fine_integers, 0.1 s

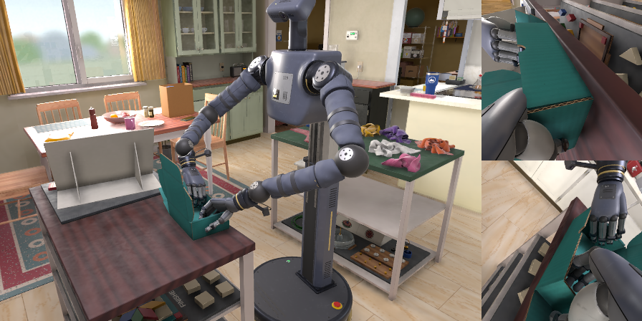R 485 -46 849, 14 0 -99, -11 99 -1, 38, tips 8 21 124, 21 74 125, 5 73 125, -12 75 122, -28 76 109. L 524 163 845, 77 10 -63, -12 99 1, 3, tips 7 -38 124, 23 -56 125, 4 -57 125, -13 -57 121, -29 -57 109. Base. Camera 901 1135 1468, -44 -83 -34, -88 47 -2
48462,-4595,84890,-1646,29929,-47,3832,825,2059,12364,2116,7445,12534,464,7338,12540,-1198,7454,12180,-2785,7608,10936,52404,16336,84533,-1367,22452,740,317,725,-3818,12397,2342,-5567,12485,397,-5703,12471,-1316,-5739,12138,-2893,-5708,10912,0,0,0

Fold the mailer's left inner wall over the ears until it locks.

48786,-4556,84938,-1784,29883,-224,4251,1475,1659,12464,2116,7739,12579,364,7738,12540,-1298,7754,12180,-2785,8008,10936,52327,16680,82504,-1295,22367,874,0,1916,-7430,10650,1975,-3925,11805,445,-4972,12152,-1169,-5147,11953,-2745,-5498,10853,2,0,2
